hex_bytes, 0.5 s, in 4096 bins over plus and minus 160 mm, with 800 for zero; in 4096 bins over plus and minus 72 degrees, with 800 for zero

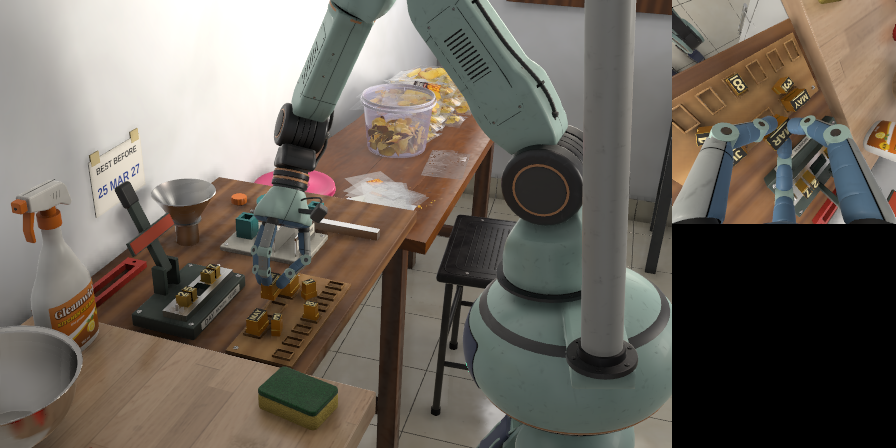R -104 695 1152, -19 84 -51, -96 -27 -8, 16, tips 0 -17 146, 11 7 145, -15 10 146. Base. Camera 764, 0 46 89, 100 0 0

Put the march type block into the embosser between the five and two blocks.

742C4278C7DD8017EFFD88008357E17C87E37CE83E7CA7C1800800800
